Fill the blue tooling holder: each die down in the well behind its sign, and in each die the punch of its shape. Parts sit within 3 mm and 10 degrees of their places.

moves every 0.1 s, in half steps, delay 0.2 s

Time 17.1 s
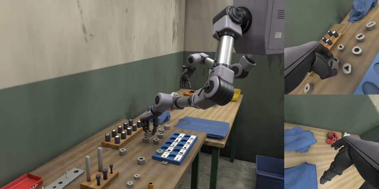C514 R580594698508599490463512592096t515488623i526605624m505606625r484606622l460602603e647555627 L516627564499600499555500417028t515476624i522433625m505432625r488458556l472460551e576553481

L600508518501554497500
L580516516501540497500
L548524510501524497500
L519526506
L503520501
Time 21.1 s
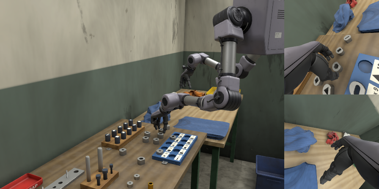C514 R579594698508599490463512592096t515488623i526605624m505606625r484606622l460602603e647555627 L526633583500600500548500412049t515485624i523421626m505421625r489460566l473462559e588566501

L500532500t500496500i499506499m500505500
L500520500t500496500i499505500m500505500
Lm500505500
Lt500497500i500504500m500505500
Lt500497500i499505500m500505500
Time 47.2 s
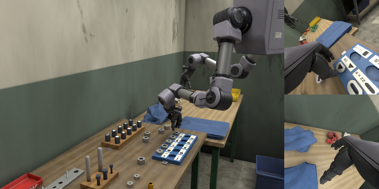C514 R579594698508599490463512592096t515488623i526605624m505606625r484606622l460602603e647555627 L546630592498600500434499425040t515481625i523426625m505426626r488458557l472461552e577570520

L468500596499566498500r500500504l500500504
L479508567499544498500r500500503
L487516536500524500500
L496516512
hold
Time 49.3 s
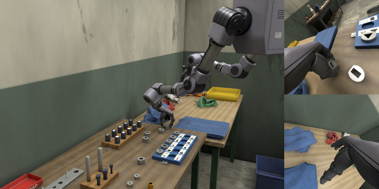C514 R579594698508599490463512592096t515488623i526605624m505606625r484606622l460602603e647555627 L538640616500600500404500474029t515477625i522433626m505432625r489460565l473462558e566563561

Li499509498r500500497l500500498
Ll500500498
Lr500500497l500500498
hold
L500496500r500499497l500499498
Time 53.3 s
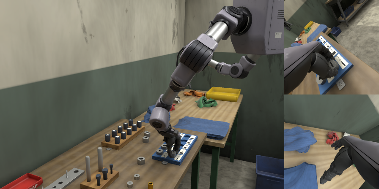C514 R579594698508599490463512592096t515488623i526605624m505606625r484606622l460602603e647555627 L536636518499600500438499421028t515477624i522433626m505433625r488457556l472459550e547520468

L499498498
L497486499i500499500m500499500
L496472506500498500500t500501500i500499500m500499500
L482462528500482500500t500503500i500497500m500497500
L466462554500464500500t500506500i501492500m500493500r500501503l500501502
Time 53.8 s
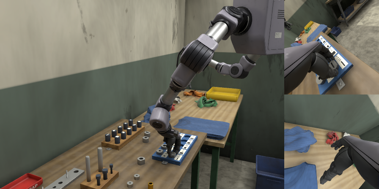C514 R580594698508599490463512592096t515488623i526605624m505606625r484606622l460602603e647555627 L536634519498600501439499421032t516478624i522432626m505431626r488457556l472459550e545517468

L455476575500448500500t500508500i501489500m500491500r500502506l501502505
L448490586501438497500r500503507l501502506
L448498586502434499500t500502500r500501506l500502506
L448500586502432499500r500500504l500501504
L451500583503432501500r500500503
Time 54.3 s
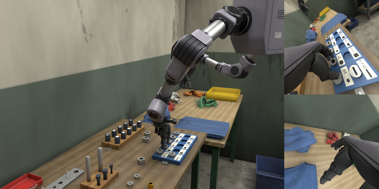C514 R579594698508599490463512592096t515488623i526605624m505606625r484606622l460602603e647555627 L524629537500600499479499402050t515486624i523421626m505421626r489460563l473462557e544518469

L445500590501426502500l500500501
L439500598501422502500l500500501
L440502600501428502500
L446504587501440502500
L459512563499458503500
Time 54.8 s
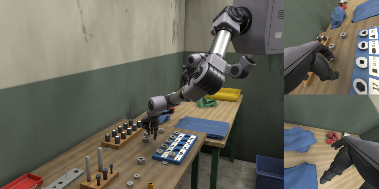C514 R580594698508599490463512592096t515488623i526605624m505606625r484606622l460602603e647555627 L509629562501600500545500411050t516486624i523420626m505421626r489460566l473463559e564546479

L477520538499476503500
L491520516
hold
hold
hold
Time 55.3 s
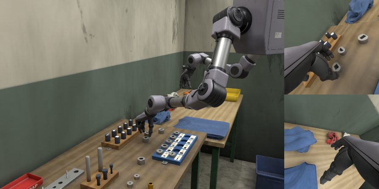C514 R579594698508599490463512592096t515488623i526605624m505606625r484606622l460602603e647555627 L505632570500600500559500419050t516486624i523420626m505421626r489460566l473463560e569558492

L500518500t499499500i500501500m500502500
L500534500t499496500i500505500m500505500
L503540501t500495500m500506500
L502534499t500495500i499506500m500506500
L500520500t500496500i499506500m500506500
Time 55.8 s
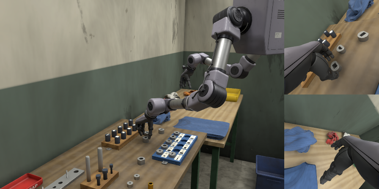C514 R579594698508599490463512592096t515488623i526605624m505606625r484606622l460602603e647555627 L505637570500600500558500419043t515483624i523424626m505425626r489460566l473463560e571560495

Lt500496500i499506500m500506500
Lt500496500i499507500m500506500
Lt500496500i499507499m500501499
Lt500501500i499507500
Lt500494499i500503499m500504498
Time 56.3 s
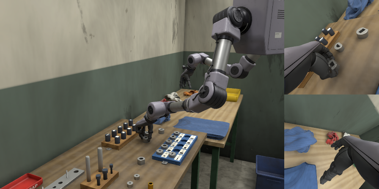C514 R579594698508599490463512592096t515488623i526605624m505606625r484606622l460602603e647555627 L505640570500600500558500419031t515479625i522433626m505432626r489460566l473463560e571561496

Lt501486497i500506498m500509498r500500498l500500498
Lm500507498r500500497
Lt502484496i500506498m500507498l500500497
Lt501483496m500508497r500500497
Li499507498r500500497l500500498
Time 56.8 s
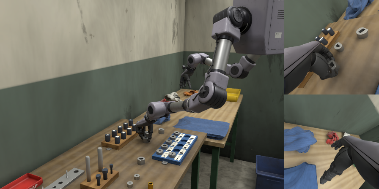C514 R579594698508599490463512592096t515488623i526605624m505606625r484606622l460602603e647555627 L505640570500600500558500419029t515478624i522434625m505433625r489460563l473462557e571561496

Ll500500498
L500496500t501483496m500509497r500500497l500500498
L500484500500504500500l500500498
L504468494500510500500t502482496r500499497l500499498
L520450478500528500500i499508498m500510497l500499498
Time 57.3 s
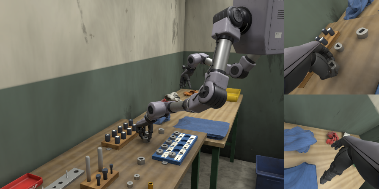C514 R580594698508599490463512592096t515488623i526605624m505606625r484606622l460602603e647555627 L505639570500600500558500418028t515477624i522434625m505433625r489460559l473462554e571560495

L542444457499546498500t502480495m500510496r500499498l500499498
L565454437499564498500t502478494i499510497m500512495r500499499
L581470424500578500500r500499499l500499499
L586486421500584500500r500498499
L586494421499586498500m500511496l500499499
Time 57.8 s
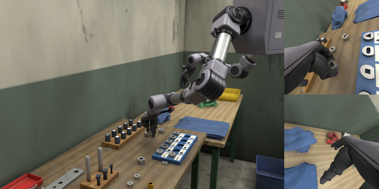C514 R579594698508599490463512592096t515488623i526605624m505606625r484606622l460602603e647555627 L517628558499600500518500402028t515477624i522435625m505433625r488458556l473461552e560541475

L586496421501584496500
L585500421501580496500
L578506428499568498500
L564514441499550498500
L539524465499528498500
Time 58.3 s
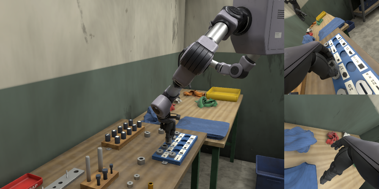C514 R579594698508599490463512592096t515488623i526605624m505606625r484606622l460602603e647555627 L540628536499600500446499416028t515477624i522435625m505433625r488457556l472460551e547519468

L516528484499514498500
L504520499
hold
hold
hold
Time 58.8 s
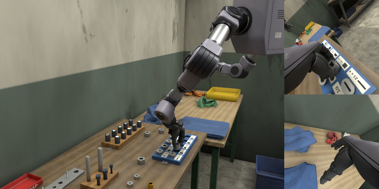C514 R580594698508599490463512592096t515488623i526605624m505606625r484606622l460602603e647555627 L543632533500600500438500421028t515477624i522435625m505433625r488457556l472460551e552525467

L501504497501500504500
L501510496502500506500
L501516497502500506500
L500518500
hold
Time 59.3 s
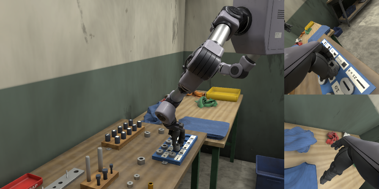C514 R579594698508599490463512592096t515488623i526605624m505606625r484606622l460602603e647555627 L543634532497600501438499421028t515477624i522435625m505433625r488457556l472460551e555527467

L500504500
hold
hold
L499506498t501484496i500507498m500509496
L500510500t500494499i500502500m500503499
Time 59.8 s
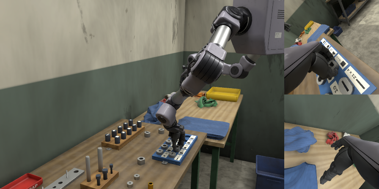C514 R579594698508599490463512592096t515488623i526605624m505606625r484606622l460602603e647555627 L543636533497600501438499421028t515477624i522435625m505433625r488457556l472460551e557529467

Lt500501500i500499500m500499500
L497496499
L499484498t501500500i500499500m500499500
L494470496t500501500i500499500
L466462482500502500500t500503500i500497500m500497500
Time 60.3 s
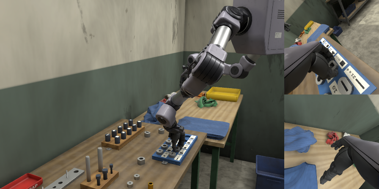C514 R580594698508599490463512592096t515488623i526605624m505606625r484606622l460602603e647555627 L543635533497600501438499421032t515479624i522433625m505431625r488457556l472460551e556528467

L432464465499504498500t500506500i501492500m500493500r500501503l500501502
L402476450497504497500t500508500i501489500m500490500r500503506l501502505
L386490443499504496500t500505500r500503507l501502507
L381498440501506497500t500502500r500502506l500501505
L384500441501506497500r500500504l500500504
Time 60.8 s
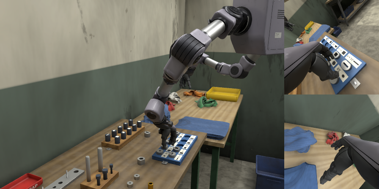C514 R579594698508599490463512592096t515488623i526605624m505606625r484606622l460602603e647555627 L522629522498600500436499423050t515486624i523422625m505421625r489460562l473463557e538513473

L391500445499504498500r500500503
L411504453497502499500
L439514466497502499500
L468522482
L489518493
